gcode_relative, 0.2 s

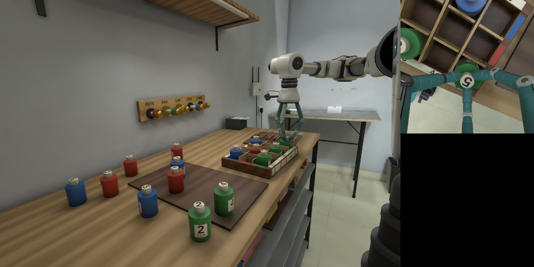R 370 -232 79, 1 -2 -100, 0 -100 2, 18, tips 0 -16 199, 14 8 199, -12 8 199. Base. Camera 104 604 303, 65 -72 -23, -75 -66 -5

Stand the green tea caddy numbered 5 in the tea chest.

G91 G1 X0.8 Y0.2 Z0.0 A0.0 B0.0 C0.0 S20.5
M100 (thumb) 0.0 -2.6 0.3
M100 (index) 3.3 1.6 0.8
M100 (middle) -3.0 1.9 0.7
